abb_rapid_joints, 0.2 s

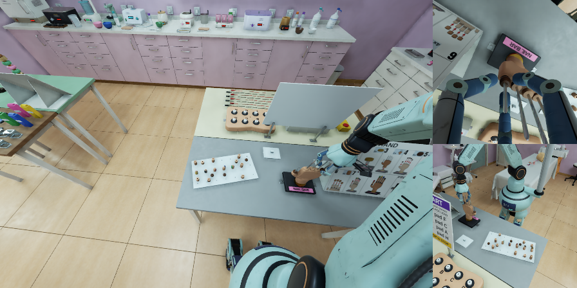R joints 31 22 111 6 41 -124, 375 -234 188, -1 0 -100, 2 100 0, 27, tips 0 -21 146, 19 11 146, -18 11 146. Torso joints 282. Base. Camera 46 216 763, 59 5 -81, 9 -100 0
MoveAbsJ [31.1,22.0,111.4,5.6,40.6,-124.2], vmax, fine, tool0;
g_MoveTo 26.6;
Set_thumb [0.0,-20.9,146.1];
Set_index [18.9,10.9,146.5];
Set_middle [-18.3,10.6,146.3];
Set_torso [281.8];
Set_base [0.0,0.0,0.0];

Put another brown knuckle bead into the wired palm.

MoveAbsJ [31.4,19.2,110.3,5.2,44.5,-123.7], vmax, fine, tool0;
g_MoveTo 26.8;
Set_thumb [0.0,-21.1,146.1];
Set_index [18.9,11.1,146.4];
Set_middle [-18.5,10.5,146.3];
Set_base [-0.1,0.1,0.0];
